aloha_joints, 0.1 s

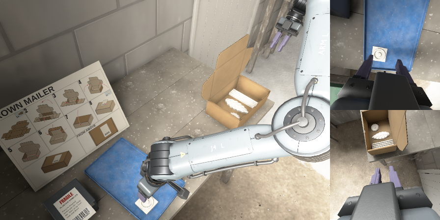R joints 42 77 -101 125 -24 -9 26, 210 -214 988, 1 55 -84, 100 -3 0, 26. L joints -43 47 20 78 -45 -15 45, 174 617 864, 20 0 -98, 2 -100 1, 66. Torso joints 646. Base. Camera -90 857 1630, 45 -50 -74, -72 -69 3
[-0.746, 0.824, 0.355, 1.360, -0.787, -0.257, 0.791, 0.70, 0.737, 1.344, -1.761, 2.185, -0.419, -0.154, 0.452, 0.27, 0.646, 0.000, 0.000, 0.000]

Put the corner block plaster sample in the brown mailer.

[-0.687, 0.832, 0.314, 1.262, -0.767, -0.230, 0.748, 0.70, 0.737, 1.344, -1.761, 2.185, -0.420, -0.153, 0.452, 0.27, 0.646, 0.000, 0.000, 0.000]
